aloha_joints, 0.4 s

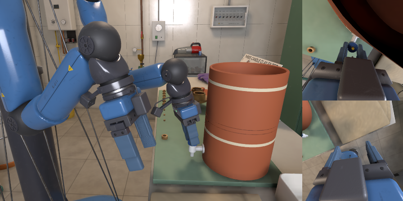R joints 15 -2 136 2 -114 -9, 426 -302 988, 34 -6 -94, -9 -100 3, 75. L joints -36 21 87 -11 -96 56, 527 -57 891, 27 4 -96, 38 -92 7, 30. Torso joints 704. Base. Camera 515 -649 1223, -19 92 -33, 98 19 -1
[-0.629, 0.367, 1.519, -0.191, -1.683, 0.984, 0.32, 0.265, -0.032, 2.370, 0.038, -1.985, -0.160, 0.80, 0.704, 0.000, 0.000, 0.000]

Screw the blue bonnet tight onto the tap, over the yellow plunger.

[-0.630, 0.367, 1.515, -0.193, -1.681, 0.173, 0.27, 0.266, -0.031, 2.368, 0.039, -1.985, -0.161, 0.80, 0.704, 0.000, 0.000, 0.000]
